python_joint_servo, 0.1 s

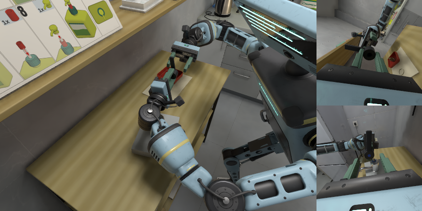R joints 110 70 -67 125 -55 26 -34, 492 -144 275, 38 91 -17, 92 -38 7, 60. L joints 105 16 -66 75 -20 59 -159, 516 -93 266, -38 -91 14, -20 -7 -98, 33. Torso joints 345. Base. Camera 559 495 698, 1 -70 -71, -100 -2 0
right.servo_j([1.921, 1.229, -1.161, 2.175, -0.960, 0.452, -0.600])
right.gripper.move(0.060)
left.servo_j([1.826, 0.286, -1.144, 1.315, -0.352, 1.030, -2.783])
left.gripper.move(0.033)
torso.move(0.345)
base.move(0.000, 0.000, 0.000)

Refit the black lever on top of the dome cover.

right.servo_j([1.907, 1.233, -1.153, 2.178, -0.939, 0.442, -0.610])
left.servo_j([1.815, 0.281, -1.138, 1.318, -0.350, 1.025, -2.790])
left.gripper.move(0.000)
